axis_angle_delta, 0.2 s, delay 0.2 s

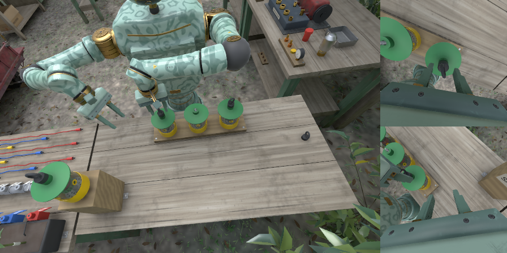R 432 -201 1059, 23 41 -88, 87 -50 0, 46. L 375 -50 1009, 0 0 -100, 16 -99 0, 48. Base. Camera 814 117 1581, -51 -7 -86, 8 99 -12

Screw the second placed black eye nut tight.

left position: 0.1 0.1 0.0; rotation: 0.00 0.00 1.00 49.1
base: 0.0 0.0 0.0
